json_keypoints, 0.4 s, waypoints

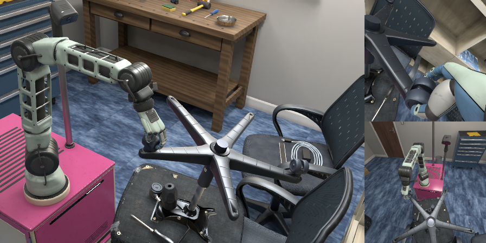R 782 -39 1107, -20 6 -98, 96 -17 -21, 44, tips 12 13 104, 20 70 105, 5 70 104, -9 36 47, -18 35 43. Camera 1363 -903 1864, -41 73 -55, 85 52 7
{"arm": {"points": [806.0, -46.4, 1224.6, 751.0, -33.2, 1113.9, 813.0, -44.4, 1100.5], "thumb": [12.4, 12.9, 104.1], "index": [20.1, 69.9, 105.3], "middle": [5.4, 69.9, 104.4], "ring": [-8.6, 36.1, 47.3], "little": [-18.2, 34.8, 43.2]}}

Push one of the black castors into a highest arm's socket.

{"arm": {"points": [807.8, -47.5, 1228.0, 758.7, -35.6, 1116.4, 806.4, -44.3, 1105.5], "thumb": [15.5, 53.0, 88.7], "index": [17.8, 47.6, 101.3], "middle": [4.6, 48.6, 98.9], "ring": [-8.7, 36.4, 47.1], "little": [-17.6, 34.0, 43.8]}}
